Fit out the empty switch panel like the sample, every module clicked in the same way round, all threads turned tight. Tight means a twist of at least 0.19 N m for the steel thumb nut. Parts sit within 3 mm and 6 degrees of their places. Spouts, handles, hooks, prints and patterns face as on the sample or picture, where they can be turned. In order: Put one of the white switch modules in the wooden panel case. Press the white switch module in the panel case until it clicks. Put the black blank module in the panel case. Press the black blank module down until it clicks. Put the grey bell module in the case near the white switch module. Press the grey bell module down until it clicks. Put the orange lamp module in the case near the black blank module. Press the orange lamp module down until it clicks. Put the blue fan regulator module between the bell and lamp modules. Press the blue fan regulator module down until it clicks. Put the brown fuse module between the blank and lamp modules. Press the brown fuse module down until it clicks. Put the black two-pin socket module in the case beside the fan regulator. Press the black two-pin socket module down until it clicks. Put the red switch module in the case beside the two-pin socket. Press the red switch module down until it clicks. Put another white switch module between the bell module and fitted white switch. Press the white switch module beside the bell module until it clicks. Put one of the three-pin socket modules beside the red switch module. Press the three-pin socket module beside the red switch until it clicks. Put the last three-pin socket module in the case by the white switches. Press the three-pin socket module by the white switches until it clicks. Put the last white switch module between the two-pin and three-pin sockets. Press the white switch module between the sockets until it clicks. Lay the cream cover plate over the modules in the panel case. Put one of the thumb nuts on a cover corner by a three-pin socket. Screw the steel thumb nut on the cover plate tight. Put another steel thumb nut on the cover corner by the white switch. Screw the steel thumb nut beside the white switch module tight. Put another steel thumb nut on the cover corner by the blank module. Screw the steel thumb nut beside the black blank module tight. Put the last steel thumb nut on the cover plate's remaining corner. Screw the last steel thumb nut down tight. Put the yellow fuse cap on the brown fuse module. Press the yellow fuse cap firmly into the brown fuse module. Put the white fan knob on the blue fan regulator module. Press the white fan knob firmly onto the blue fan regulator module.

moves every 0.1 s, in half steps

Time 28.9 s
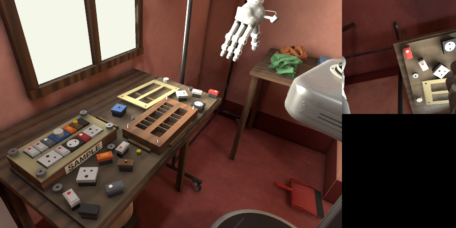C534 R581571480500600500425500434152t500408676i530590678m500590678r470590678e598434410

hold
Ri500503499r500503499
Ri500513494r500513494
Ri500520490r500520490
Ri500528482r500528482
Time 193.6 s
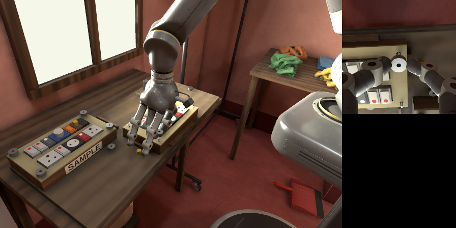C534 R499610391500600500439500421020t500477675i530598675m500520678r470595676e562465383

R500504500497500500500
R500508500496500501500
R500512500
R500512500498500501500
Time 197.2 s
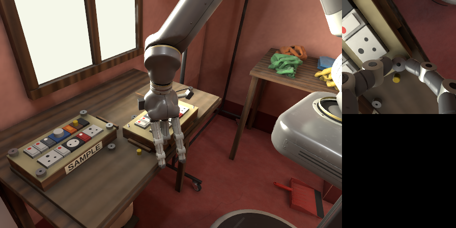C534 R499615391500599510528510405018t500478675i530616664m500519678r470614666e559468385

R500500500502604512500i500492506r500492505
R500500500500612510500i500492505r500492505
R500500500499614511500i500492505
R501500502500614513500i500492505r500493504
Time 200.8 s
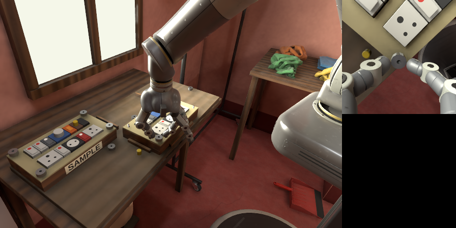C534 R499613391500599511599498516023t500476675i530595676m500521677r470597676e553482329

R500498500500386487500i500520489r500517490
R502498499498386488500i500522486m500502501r500516490
R503498500498386488500i500517488r500513491
R501500502498386488500i500511491r500512491
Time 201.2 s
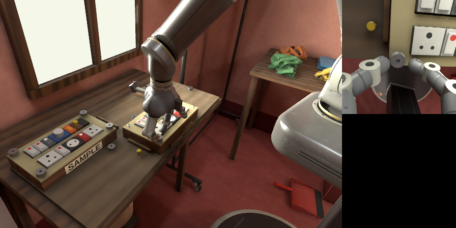C534 R499613391500599511540490591027t500474675i530619662m500524678r470617664e555474342

R500500500500388487500i500507494r500510492e506480546
R500500500500388487500
R500500500498386488500i500502498r500503497
R500498500498386488500
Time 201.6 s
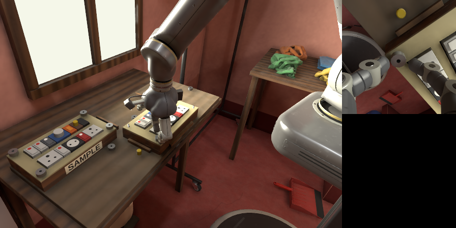C534 R499613391500599511455491589027t500474675i530624657m500524678r470623658e556469353

R500498500500388487500r500501499
R502500499500388487500r500504497
R500500500498386488500
R501500502498388488500r500502498e504494537
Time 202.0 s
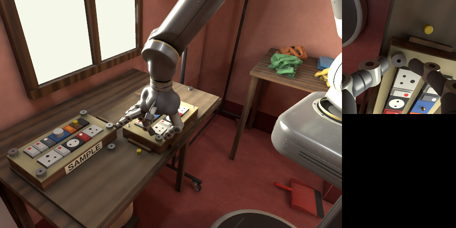C534 R499613391500599511402497522027t500474675i530624657m500524678r470625657e558467363

R501500502500388487500
R500500500500386487500
R498500501500386487500
R501500502500388487500
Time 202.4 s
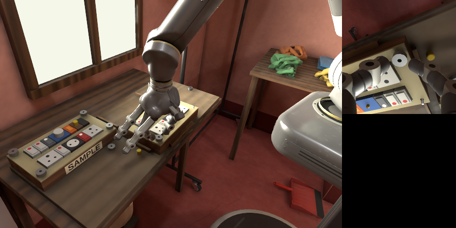C534 R499613391500599511415506448027t500474675i530624657m500524678r470625657e559466371

R500500500498388488500
R500502500498386488500
R501504502500386487500
R500508500500388487500e498506530
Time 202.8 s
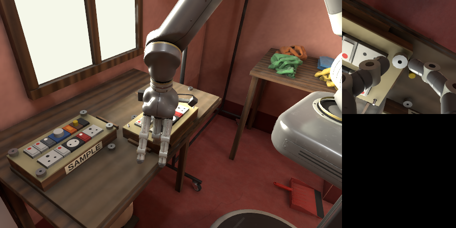C534 R499613391500599511497511401027t500474675i530624657m500524678r470625657e560466380

R500510500500392487500e497508528
R500508500500410490500e497506525
R500506500499436493500
R500504500499466496500
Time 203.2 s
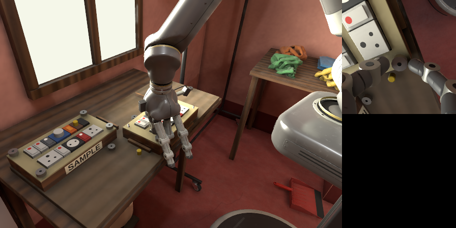C534 R499615391500599511552509415027t500474675i530624657m500524678r470625657e559468385

hold
hold
hold
Rt500504500m500495500
R500500500501502502500
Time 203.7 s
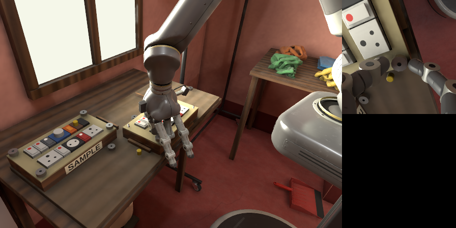C534 R499615391501599510556508417026t500474675i530624657m500523678r470625657e559468386

Rm500495500
R500500500500504500500t500504501m500500499
Rt500501500i500500501m500496499r500499501
R500500500498506501500t500505498i500497503m500490496r500495505
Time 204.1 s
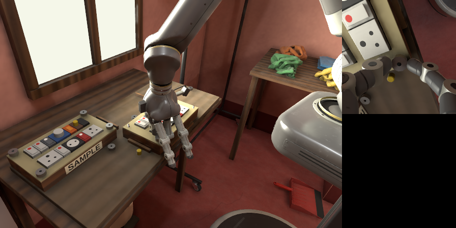C534 R499615391501599511554509416021t500478676i530625657m500522678r470625657e559468385

R502500499500526503500t500507497i500493506m500484495r500493506
R500500500499550506500t500508497i500493506r500493506
R500500500500580510500t500508497i500492506m500485495r500492506
R501500502502604512500i500492506r500492506
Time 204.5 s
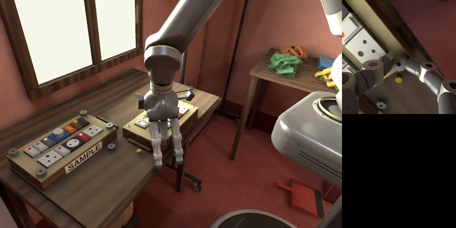C534 R499615391500599510519510402018t500478675i530618663m500519678r470617664e559467382

R500500500500614510500i500492506r500492506
R498500501499614511500i500492505r500492505
R501500502500614513500t500508497i500492505r500492505
R501500502502614512500i500492505e495500455
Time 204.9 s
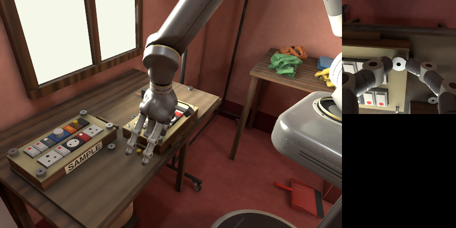C534 R499615391500599510436508423017t500479675i530608670m500519678r470607671e558467375

R501500502502614512500i500492505r500494503
R500500500500614513500i500492505r500495503
R501500502500614513500
R501500502500614513500i500497501r500495502
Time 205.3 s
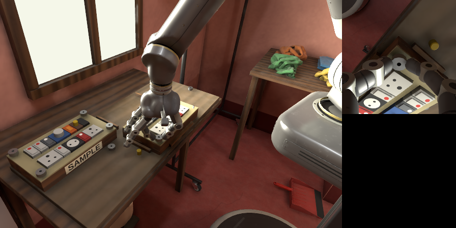C534 R499615391500599510401501489017t500479675i530600674m500520678r470602673e556468366

R500500500500614513500r500498501e495508453
R500500500500614513500
R500500500502614512500i500498501r500497501
R500500500502614512500i500497501r500498501
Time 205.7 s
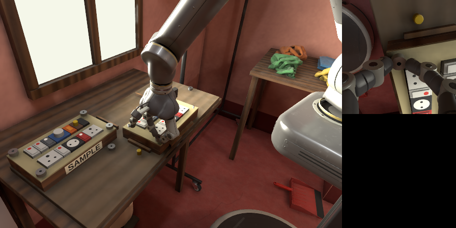C534 R499615391500599510429493570017t500479675i530598675m500519678r470599675e555470356

R500500500500612513500
R500502500500612513500r500498501
R500502500502614512500
R500502500502614512500
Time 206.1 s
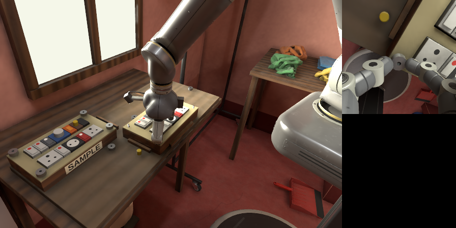C534 R499615391500599510519490598017t500479675i530595676m500519678r470596676e554474345

R500502500502614512500e491530438
R500502500502614512500
R500502500502614512500
R501502502500614513500
